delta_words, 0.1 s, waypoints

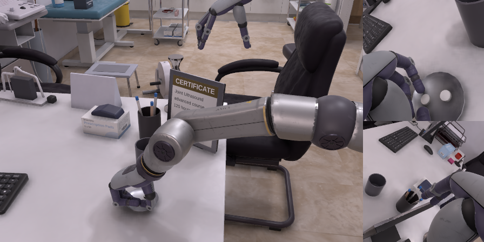R 116 267 902, 0 100 0, -100 0 4, 106, tips 16 -12 136, 28 115 137, 6 116 138, -18 116 134. L -112 583 604, 5 100 -2, 93 -5 -38, 5, tips 17 -32 113, 25 -70 114, 6 -36 98, -11 -31 88. Camera 1323, 0 49 87, 100 0 0

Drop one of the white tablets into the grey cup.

L left 1 down 4 away 1 open 1t500500500i500500500m500500500r500500500
